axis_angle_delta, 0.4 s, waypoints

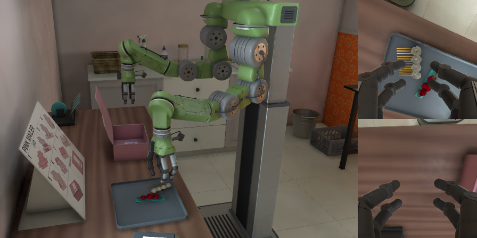R 503 -229 951, 3 0 -100, 0 100 0, 55, tips 18 -36 146, 18 35 147, -18 36 146, -18 -35 147. L 463 392 871, 0 0 -100, -35 94 0, 40, tips 18 28 147, 18 -27 146, -18 -28 147, -18 27 147. Base. Camera 678 1402 1475, -24 -90 -36, -97 25 2

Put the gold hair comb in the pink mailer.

right position: 0.0 0.0 0.0; gripper: 5.5; thumb: 0.0 0.0 0.0; index: 0.0 0.0 0.0; middle: 0.0 0.0 0.0; ring: 0.0 0.0 0.0
left position: 0.0 -0.1 -1.7; rotation: 0.55 0.48 0.68 0.7; gripper: 3.3; thumb: 0.0 -0.4 -0.1; index: 0.0 0.4 -0.1; middle: 0.0 0.5 -0.1; ring: 0.0 -0.5 -0.1
base: 0.0 0.0 0.0
